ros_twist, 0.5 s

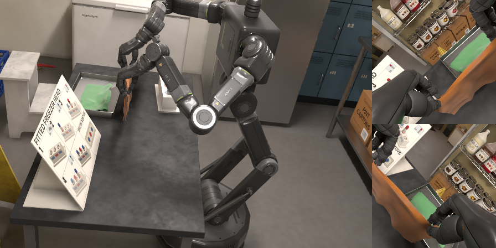R 474 -68 189, 1 0 -100, 98 20 1, 0, tips 14 37 125, 22 51 126, 4 53 126, -13 47 121, -28 49 109. L 484 133 189, 0 1 -100, -96 29 0, 0, tips 15 -41 125, 22 -57 127, 3 -54 126, -13 -47 122, -28 -49 109. Base. Camera 613 1594 1033, -22 -81 -55, -98 16 14

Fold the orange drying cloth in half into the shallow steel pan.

right_twist: {linear: {x: 0.000, y: -0.001, z: 0.000}, angular: {x: 0.00, y: 0.00, z: 0.00}}
right_gripper: {position: 0.000}
right_thumb: {thumb_x: 0.000, thumb_y: 0.000, thumb_z: 0.000}
right_index: {index_x: 0.000, index_y: 0.000, index_z: 0.000}
right_middle: {middle_x: 0.000, middle_y: 0.000, middle_z: 0.000}
right_ring: {ring_x: 0.000, ring_y: 0.000, ring_z: 0.000}
right_little: {little_x: 0.000, little_y: 0.000, little_z: 0.000}
left_twist: {linear: {x: 0.000, y: -0.001, z: -0.001}, angular: {x: 0.00, y: 0.00, z: 0.00}}
left_gripper: {position: 0.000}
left_thumb: {thumb_x: 0.000, thumb_y: 0.000, thumb_z: 0.000}
left_index: {index_x: 0.000, index_y: 0.000, index_z: 0.000}
left_middle: {middle_x: 0.000, middle_y: 0.000, middle_z: 0.000}
left_ring: {ring_x: 0.000, ring_y: 0.000, ring_z: 0.000}
left_little: {little_x: 0.000, little_y: 0.000, little_z: 0.000}
cmd_vel: {linear: {x: -0.011, y: -0.129}, angular: {z: -0.264}}
